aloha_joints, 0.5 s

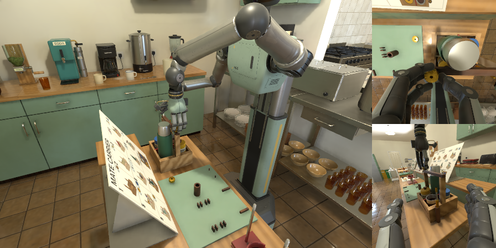R joints -21 36 13 111 -53 28 115, 448 -199 188, 50 87 -3, 87 -50 -1, 126, tips 0 -75 145, 23 74 147, 0 74 147, -23 74 147. L joints 120 13 -128 95 -57 27 -104, 548 81 234, -1 0 -100, -7 -100 0, 23, tips 0 16 144, 23 -8 143, 0 -25 147, -23 -8 143. Torso joints 772. Base. Camera 852 810 682, -38 -79 -48, -90 43 0
[2.093, 0.226, -2.241, 1.660, -0.993, 0.465, -1.815, 0.18, 0.000, 0.016, 0.144, 0.023, -0.008, 0.143, 0.000, -0.025, 0.147, -0.023, -0.008, 0.143, -0.360, 0.621, 0.225, 1.942, -0.927, 0.481, 2.010, 1.00, 0.000, -0.075, 0.145, 0.023, 0.074, 0.147, 0.000, 0.074, 0.147, -0.023, 0.074, 0.147, 0.772, 0.000, 0.000, 0.000]

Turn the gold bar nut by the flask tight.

[2.125, 0.209, -2.289, 1.673, -0.938, 0.479, -2.700, 0.06, 0.000, 0.006, 0.140, 0.023, -0.010, 0.144, 0.000, -0.005, 0.142, -0.023, -0.010, 0.144, -0.358, 0.622, 0.226, 1.941, -0.928, 0.482, 2.013, 1.00, 0.000, -0.075, 0.145, 0.023, 0.074, 0.147, 0.000, 0.074, 0.147, -0.023, 0.074, 0.147, 0.771, 0.000, 0.000, 0.000]
